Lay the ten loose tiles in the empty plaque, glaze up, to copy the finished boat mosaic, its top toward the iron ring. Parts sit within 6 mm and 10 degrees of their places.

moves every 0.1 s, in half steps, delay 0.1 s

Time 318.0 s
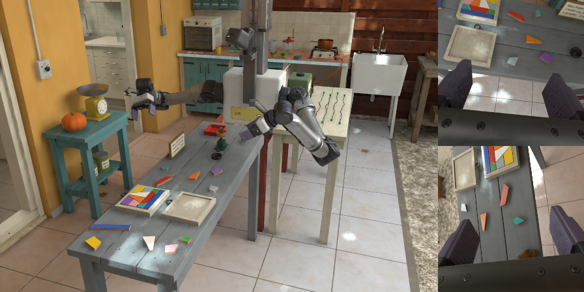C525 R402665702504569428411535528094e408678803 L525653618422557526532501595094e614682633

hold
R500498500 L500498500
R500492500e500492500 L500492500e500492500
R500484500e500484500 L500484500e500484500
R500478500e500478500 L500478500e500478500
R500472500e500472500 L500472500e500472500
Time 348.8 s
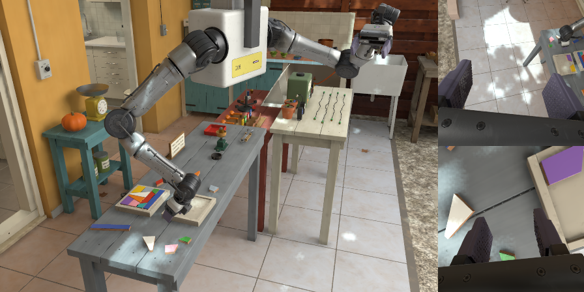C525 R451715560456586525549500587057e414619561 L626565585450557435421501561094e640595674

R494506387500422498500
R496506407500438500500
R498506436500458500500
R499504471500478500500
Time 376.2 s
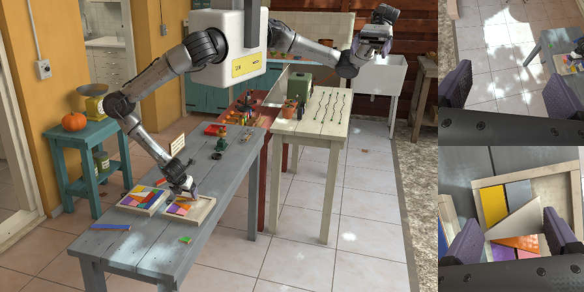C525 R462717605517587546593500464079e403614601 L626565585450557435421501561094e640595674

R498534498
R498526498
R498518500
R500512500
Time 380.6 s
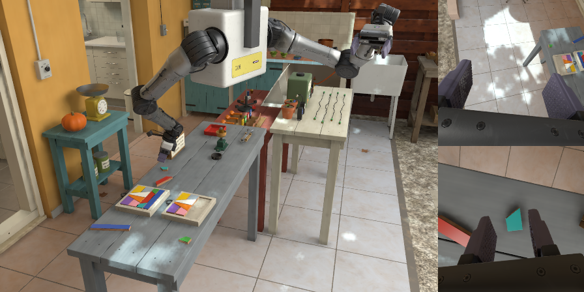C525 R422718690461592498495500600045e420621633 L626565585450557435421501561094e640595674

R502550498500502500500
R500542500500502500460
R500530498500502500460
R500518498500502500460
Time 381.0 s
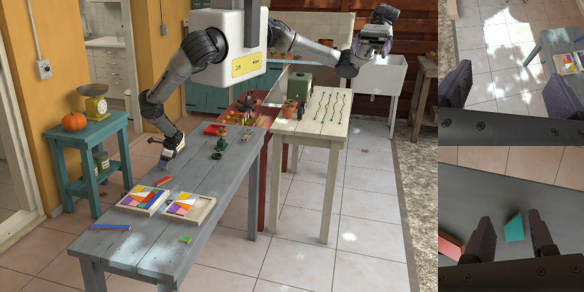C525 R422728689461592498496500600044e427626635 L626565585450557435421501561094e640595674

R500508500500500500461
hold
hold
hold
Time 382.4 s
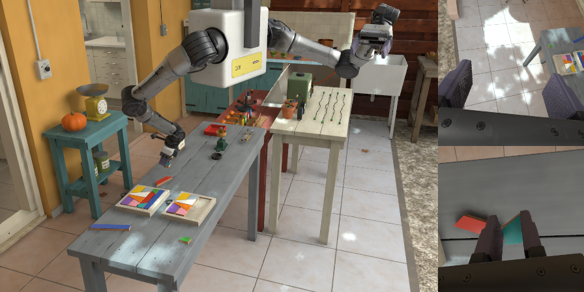C525 R429717673462592511527500596026e412619622 L626565585450557435421501561094e640595674

R547500393498560500500e473488431
R549502393498560500500
R549502393500558498500
R549500393500558500500
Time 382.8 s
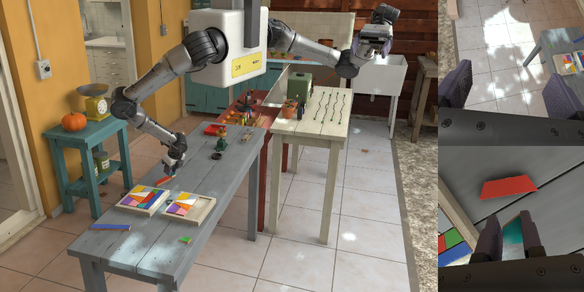C525 R439717650470592526567500574026e406616608 L626565585450557435421501561094e640595674

R550500391500558500500
R550502391500560500500
R550502391500560500500
R550500390500558500500
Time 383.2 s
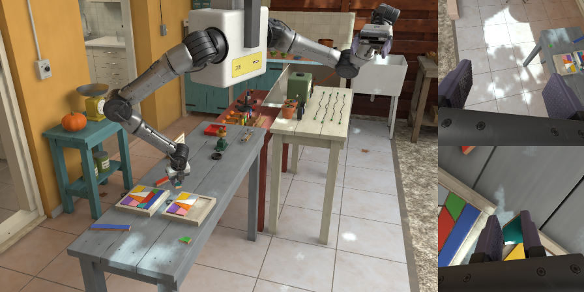C525 R450717626485592537593500538026e403614596 L626565585450557435421501561094e640595674

R552500390498558500500e502502458
R552502388498558500500
R552502388500558500500
R548500389500556500500
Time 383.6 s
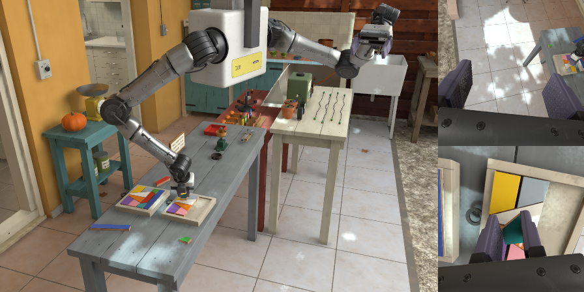C525 R461717602502592539600500494026e404615587 L626565585450557435421501561094e640595674

R538500412500546500500
R526500442500532500500
R514500472498516500500
hold
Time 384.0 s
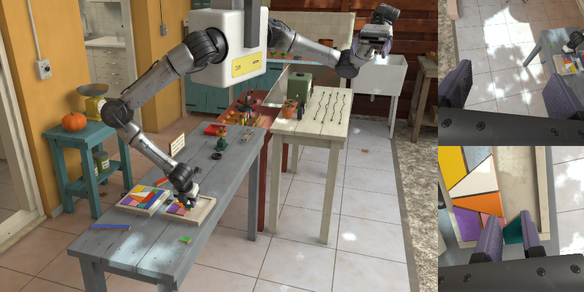C525 R468717584513592537594501465026e406617584 L626565585450557435421501561094e640595674

hold
hold
hold
R502516500504500509500
R502530498509500518500
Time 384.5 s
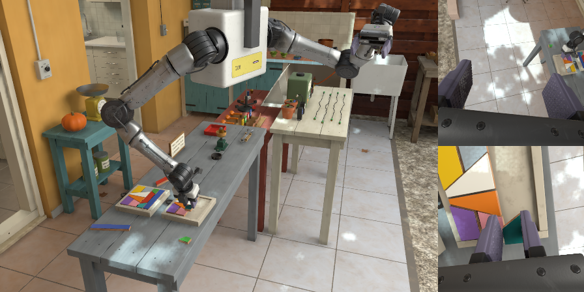C525 R468717584514592536593500464026e406617584 L626565585450557435421501561094e640595674

R504530499507500516500
R500524500502500509500
R498518500
R500512500
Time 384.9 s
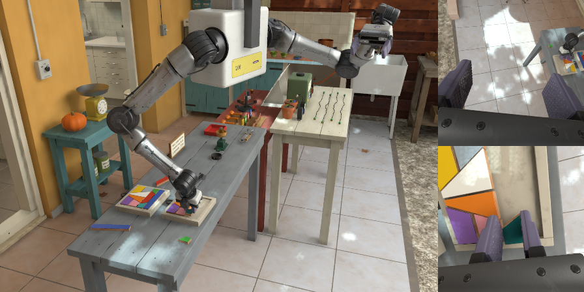C525 R469723584505591540593511464026e411623583 L626565585450557435421501561094e640595674

R496508497
R494504497500500500510
R494502497500500500506
R498500500
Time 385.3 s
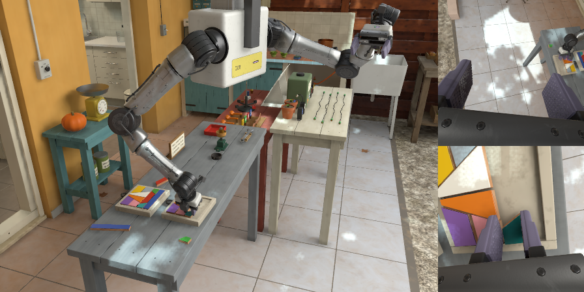C525 R468725584504591540593511464026e411624583 L626565585450557435421501561094e640595674

hold
hold
hold
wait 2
R500482500
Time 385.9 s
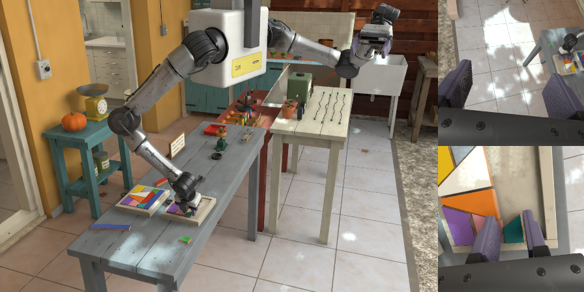C525 R468725584504591540593511464032e411624583 L626565585450557435421501561094e640595674

R498466502500498500513
R491464513500488500500
R482472529502472498500
R467482555502448498500
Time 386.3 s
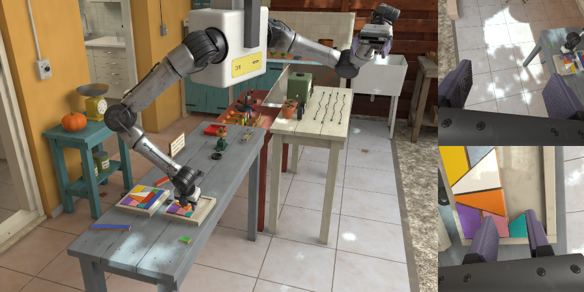C525 R467718586502591541595511470042e409621582 L626565585450557435421501561094e640595674

R453490572503426496500
R449496582505418497500
R449498582505416497500
R448498579504416499500
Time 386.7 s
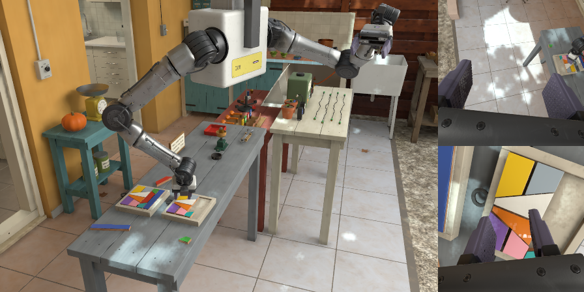C525 R457716601482591538597509524045e407618579 L626565585450557435421501561094e640595674

R448498578506416499500
R451500574506416499500
R453500572506416501500
R453500572504416503500
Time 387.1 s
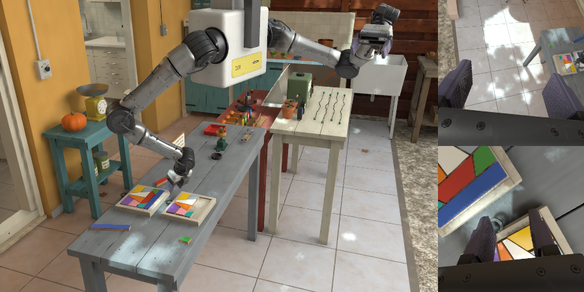C525 R446716618462590523563506578045e408620580 L626565585450557435421501561094e640595674

R455498573504416503500
R458498571506416503500
R460500570506416503500
R462502570503418505500
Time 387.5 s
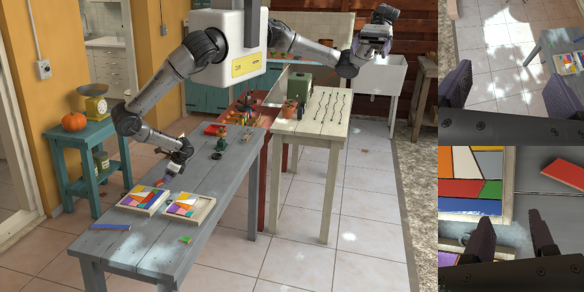C525 R436716634453588498504504600045e412625587 L626565585450557435421501561094e640595674

R464502570501416504500
R466502571501416504500e532528555
R468504569501420504500e536528558
R477506555501438504500
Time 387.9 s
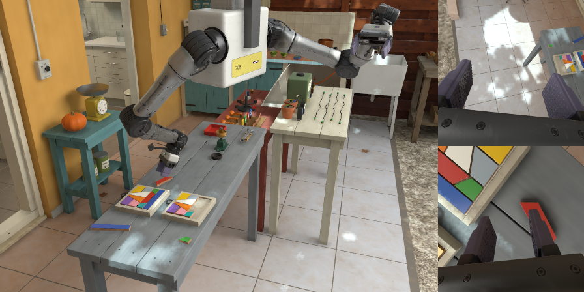C525 R429717649460587471443502582045e417631599 L626565585450557435421501561094e640595674

R484504538501458504500
R493502517500478502500
hold
hold
